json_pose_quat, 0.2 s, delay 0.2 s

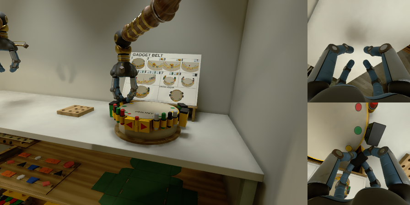R 610 -262 116, -2 -5 -100, 45 89 -5, 26, tips 0 -21 179, 33 -1 178, 0 24 178, -35 0 178. L 640 519 216, 0 0 -100, 0 -100 0, 50, tips 0 35 179, 34 0 178, 0 -35 179, -35 0 179. Base. Camera -138 -578 303, 95 21 -25, 23 -97 4
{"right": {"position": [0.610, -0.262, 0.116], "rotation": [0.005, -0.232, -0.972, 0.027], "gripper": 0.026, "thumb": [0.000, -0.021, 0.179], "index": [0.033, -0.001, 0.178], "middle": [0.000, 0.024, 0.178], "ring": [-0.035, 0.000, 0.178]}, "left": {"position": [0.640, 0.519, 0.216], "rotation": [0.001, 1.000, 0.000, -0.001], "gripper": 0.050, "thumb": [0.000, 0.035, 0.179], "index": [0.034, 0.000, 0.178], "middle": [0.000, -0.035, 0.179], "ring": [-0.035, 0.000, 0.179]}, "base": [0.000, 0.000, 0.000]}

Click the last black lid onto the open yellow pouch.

{"right": {"position": [0.610, -0.262, 0.107], "rotation": [0.006, -0.232, -0.972, 0.026], "gripper": 0.011, "thumb": [0.000, -0.006, 0.171], "index": [0.013, 0.000, 0.168], "middle": [0.000, 0.005, 0.167], "ring": [-0.015, 0.000, 0.169]}, "left": {"index": [0.035, 0.000, 0.178], "middle": [0.000, -0.035, 0.178], "ring": [-0.035, 0.000, 0.178]}}
